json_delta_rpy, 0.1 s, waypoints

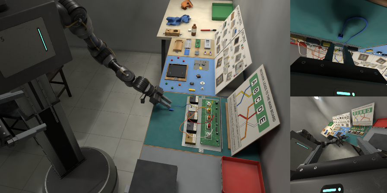R 464 -131 1359, -5 96 -26, 92 -5 -39, 110. L 409 542 852, 67 42 -62, -53 85 0, 27. Base. Camera 989 -196 1779, -53 51 -68, 72 70 -5

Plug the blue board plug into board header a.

{"right": {"position": {"x": 0.0, "y": 0.2, "z": 0.0}}, "left": {"position": {"x": 3.6, "y": 3.5, "z": -10.0}, "rotation": {"roll": -0.4, "pitch": -0.2, "yaw": 0.2}}, "base": {"forward": 0.2, "left": 0.0, "turn_left": -0.1}}
